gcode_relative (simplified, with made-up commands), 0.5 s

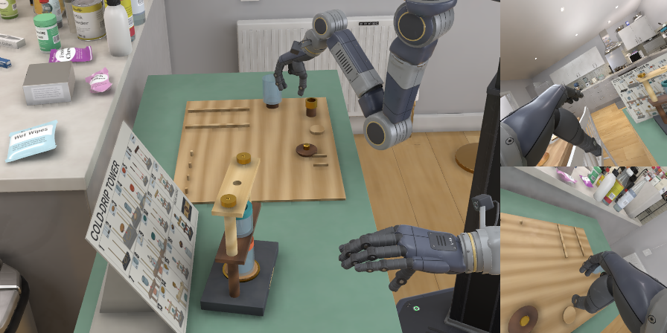R -21 -588 160, 1 1 -100, -21 -98 -1, 48, tips 15 16 124, 23 78 126, 6 79 126, -10 40 66, -21 39 60. L 711 -67 289, 26 -68 -69, -43 56 -71, 96, tips 15 12 123, 21 -106 124, 4 -106 125, -13 -107 122, -28 -104 102. Base. Camera 1501 203 1013, -72 -44 -54, -50 86 -3

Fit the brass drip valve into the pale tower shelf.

T1 G91 G1 X-107.4 Y-1.3 Z-34.9 A-0.4 B-0.2 C-6.4 S47.8
